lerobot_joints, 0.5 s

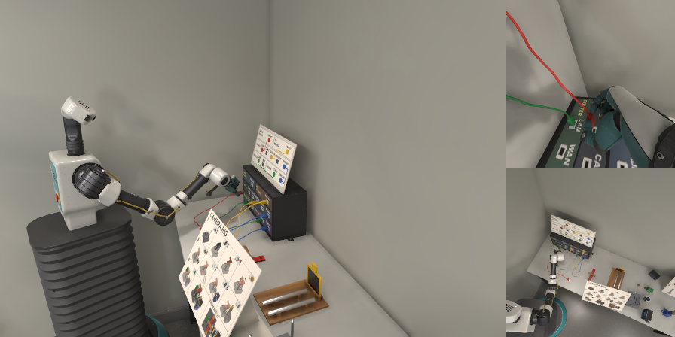R joints 48 -2 78 24 -73 -81, 716 -155 110, 65 -18 -74, 32 95 4, 8, tips 19 30 107, 19 61 108, 6 45 63, -10 43 56, -22 42 51. Torso joints 318. Base. Camera -190 -1493 824, 57 75 -33, 79 -61 -2
{"j1.pos": 48.1, "j2.pos": -2.3, "j3.pos": 78.3, "j4.pos": 23.9, "j5.pos": -73.2, "j6.pos": -80.9, "grip.pos": 8, "thumb_x.pos": 18.9, "thumb_y.pos": 30.1, "thumb_z.pos": 107.3, "index_x.pos": 19.0, "index_y.pos": 61.2, "index_z.pos": 108.5, "middle_x.pos": 6.3, "middle_y.pos": 45.0, "middle_z.pos": 62.8, "ring_x.pos": -10.3, "ring_y.pos": 42.9, "ring_z.pos": 56.1, "little_x.pos": -22.0, "little_y.pos": 41.9, "little_z.pos": 50.8, "t1.pos": 318.0, "forward.pos": 0.0, "left.pos": 0.0, "turn_left.pos": 0.0}

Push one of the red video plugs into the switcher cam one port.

{"j1.pos": 48.1, "j2.pos": -2.9, "j3.pos": 77.7, "j4.pos": 20.4, "j5.pos": -72.6, "j6.pos": -80.6, "grip.pos": 0, "thumb_x.pos": 19.7, "thumb_y.pos": 49.1, "thumb_z.pos": 97.3, "index_x.pos": 21.8, "index_y.pos": 42.1, "index_z.pos": 95.5, "middle_x.pos": 6.4, "middle_y.pos": 44.8, "middle_z.pos": 63.3, "ring_x.pos": -10.4, "ring_y.pos": 43.1, "ring_z.pos": 56.0, "little_x.pos": -21.4, "little_y.pos": 41.4, "little_z.pos": 51.5, "t1.pos": 318.0, "forward.pos": 0.1, "left.pos": 0.2, "turn_left.pos": 0.0}
